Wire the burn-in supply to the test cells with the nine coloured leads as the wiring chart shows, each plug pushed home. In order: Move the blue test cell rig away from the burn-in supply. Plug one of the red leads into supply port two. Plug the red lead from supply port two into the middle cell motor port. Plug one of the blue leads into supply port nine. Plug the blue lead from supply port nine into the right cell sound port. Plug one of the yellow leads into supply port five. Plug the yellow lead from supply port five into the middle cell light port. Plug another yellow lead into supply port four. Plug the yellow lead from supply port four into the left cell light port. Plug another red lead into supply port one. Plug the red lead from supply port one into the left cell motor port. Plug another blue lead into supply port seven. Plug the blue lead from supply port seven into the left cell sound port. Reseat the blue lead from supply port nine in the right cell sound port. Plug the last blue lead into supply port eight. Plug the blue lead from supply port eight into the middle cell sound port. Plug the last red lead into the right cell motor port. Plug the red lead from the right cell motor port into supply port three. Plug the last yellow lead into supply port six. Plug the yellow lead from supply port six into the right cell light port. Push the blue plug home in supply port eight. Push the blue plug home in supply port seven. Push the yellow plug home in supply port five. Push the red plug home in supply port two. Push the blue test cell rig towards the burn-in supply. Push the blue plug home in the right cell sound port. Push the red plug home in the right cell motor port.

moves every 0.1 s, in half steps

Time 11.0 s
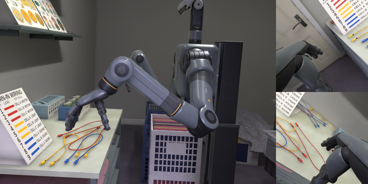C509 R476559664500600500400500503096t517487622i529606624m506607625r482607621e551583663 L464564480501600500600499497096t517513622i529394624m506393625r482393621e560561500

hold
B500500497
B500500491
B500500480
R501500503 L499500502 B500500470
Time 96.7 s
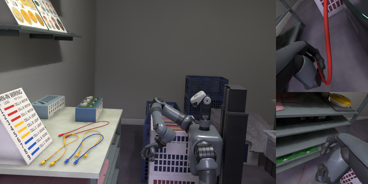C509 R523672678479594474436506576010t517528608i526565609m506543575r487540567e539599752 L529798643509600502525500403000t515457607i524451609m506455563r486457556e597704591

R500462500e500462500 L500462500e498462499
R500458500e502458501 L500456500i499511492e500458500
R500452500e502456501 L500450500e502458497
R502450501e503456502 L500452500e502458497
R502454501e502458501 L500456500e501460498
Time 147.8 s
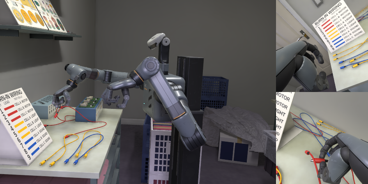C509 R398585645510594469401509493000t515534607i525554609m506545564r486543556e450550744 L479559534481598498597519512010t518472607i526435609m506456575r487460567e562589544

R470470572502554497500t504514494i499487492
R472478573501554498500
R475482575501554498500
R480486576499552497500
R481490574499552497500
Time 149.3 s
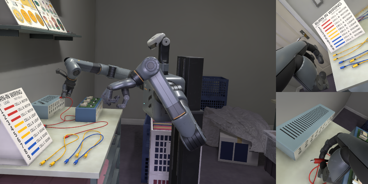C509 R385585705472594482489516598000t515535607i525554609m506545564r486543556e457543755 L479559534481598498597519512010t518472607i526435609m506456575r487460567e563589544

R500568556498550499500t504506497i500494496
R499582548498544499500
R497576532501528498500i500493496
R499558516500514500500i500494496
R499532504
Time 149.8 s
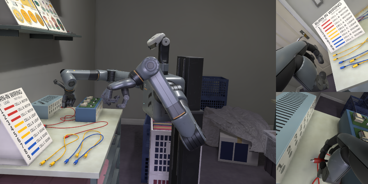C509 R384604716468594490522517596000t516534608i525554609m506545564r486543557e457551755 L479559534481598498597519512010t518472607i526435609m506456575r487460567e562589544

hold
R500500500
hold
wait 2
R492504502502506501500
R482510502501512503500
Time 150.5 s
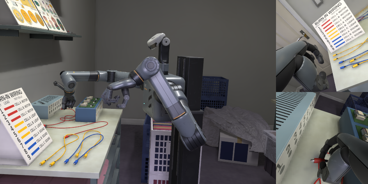C509 R383605716467594491524517596000t516534607i525555609m506545564r486543557e456551755 L479559534481598498597519512010t518472607i526435609m506456575r487460567e562589544

R474516502501518503500
R469520503502522504500
R468520505501522506500
R468518505501520506500t502508497i499492496
R472510502501512503500t503509496i500491495
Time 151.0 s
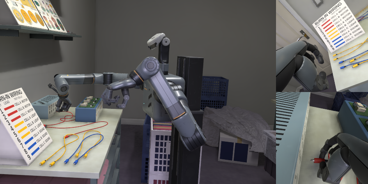C509 R374611718463593499542517589000t515534607i525555609m506545564r486543557e451555745 L479559534481598498597519512010t518472607i526435609m506456575r487460567e563589544

R477504501501504503500t503510495i499490494
R487500501t503509496i499491495
Rt503506498i500494497
R500498500500500500500
hold
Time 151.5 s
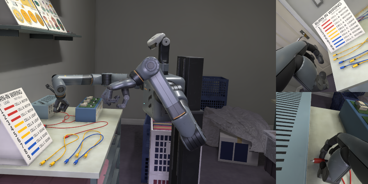C509 R372611718462593499542518589000t516534608i525554609m506545564r486543557e450555744 L479559534481598498597519512010t518472607i526435609m506456575r487460567e563589544

hold
hold
R497502501501504503500
R493504500501506503500
R487502498501504503500
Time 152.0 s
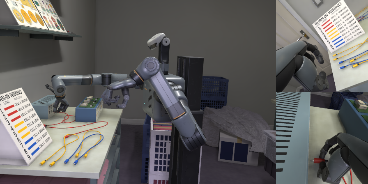C509 R371611718461592501544518588000t516534608i525554609m506545564r486543557e450556743 L479559534481598498597519512010t518472607i526435609m506456575r487460567e563589544

R485500497
R491500499
Rt502507497i499493496
Rt502509496i499492495
Rt503510495i499491494
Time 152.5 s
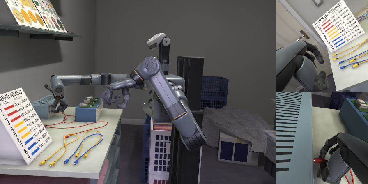C509 R369611717461592501545518588000t515535608i525554609m506545564r486543557e449556741 L479559534481598498597520512010t518472607i526435609m506456575r487460567e562589544

R496500499499500497500t504513494i499488492
R494498498498500492500t505518490i499483487
R493496500497498486500t506520489i499481486
R491496499498498489500t506520488i499480485
R489496495t506520489
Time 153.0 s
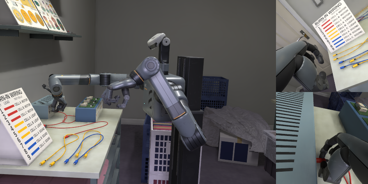C509 R368611718467595500546516587000t514536607i525555609m506545564r486543557e447555738 L479559534481598498597520512010t518472607i526435609m506456575r487460567e562589544

R485498494
R482500495
hold
hold
R493500495
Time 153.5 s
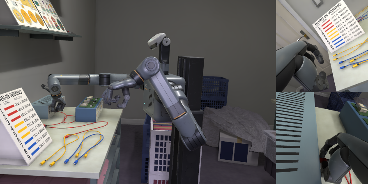C509 R367611718468595500546516587000t512538606i525555609m506545564r486543557e447555736 L479559534480598498597520512010t518472607i526435609m506456575r487460567e562589544

R498500499t507513493i499484489
R499500497t503505498i500494497 L498502499
R498500499t500499500i500501500 L498502499
R498500499t500499500i500501500
Rt500498500i500501500
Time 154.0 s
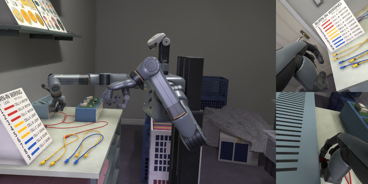C509 R367610717467594500546516588000t512537607i525557610m506545564r486543557e447555737 L479559534481598498597520512010t518472607i526435609m506456575r487460567e563589544

Rt500497500i500501500
R500502500t500495500i500503500
Ri500503499 L499500502
Rt500499500i500503499
R501500503
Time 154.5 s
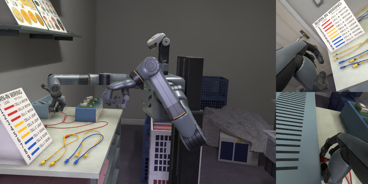C509 R367611717468595500545516588004t512532606i525561609m506545564r486543557e447555737 L479559534481598498597519512010t518472607i526435609m506456575r487460567e563589544

R501498503t502501500m500499504r500499504 L500498500
R502486501t504500501m500499507r500499505
R504474498t504496501i500502500m500499509r500499505
R518472498t503495501i500504500m500500506r500499505
R533476498m500500504r500499505
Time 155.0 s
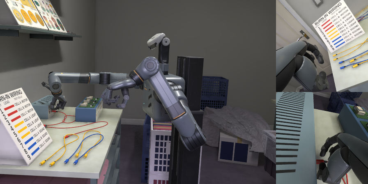C509 R369606717467595500545516588007t516530607i525563609m506543572r487541562e448553739 L478559534481598498597519512010t518472607i526435609m506456575r487460567e562589543

R547478498t501497500i500502500r500499504e518484541 L503500499
R556480500m500500502e523470545 Le503500502
R553486500500500500500e520464535
R542490499r500500501e516472526
R522492500
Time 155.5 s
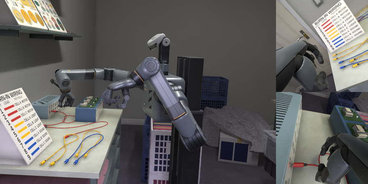C509 R382602717467594500545516588010t517528607i526565609m506543575r487540566e453547749 L479559534481598498597519512010t518472607i526435609m506456575r487460567e563589543

hold
R500502500
hold
R498500499
R488502499498494499500t501502500i500497499m500500499r500500499
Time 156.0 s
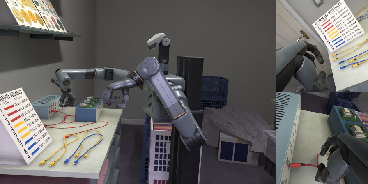C509 R382602717467595499545516588010t517528607i526565609m506543575r487540567e453546749 L479559534481598498597519512010t518472607i526435609m506456575r487460567e563589544

R476506500498486499500t501501500i500499500m500501500r500499500
R466510501501478498500t501502499i500498499r500500499
R458510501501476498500t500500501i500501500m500500501r500500501
R457510499498476499500
R462510498498476499500t500499501
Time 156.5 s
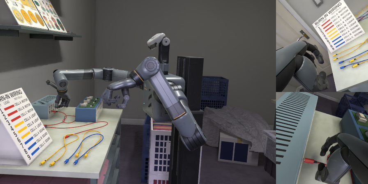C509 R373604717470595493529516594009t518529608i526564608m506544575r487540567e451547746 L479559534481598498597519512010t518472607i526435609m506456575r487460567e563589544

R473512501500482500500
R484516499500490500500
R493518500
R497518501
R499518502
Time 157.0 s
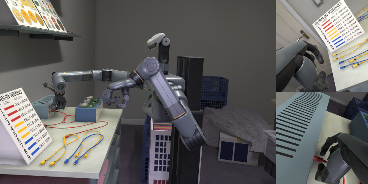C509 R369609717471595490520516597009t518528608i526564608m506544575r487540567e450549744 L479559534481598498597519512010t518472607i526435609m506456575r487460567e563589544

R497518501
R497512501
R500504500
hold
Rt500503500i500498501
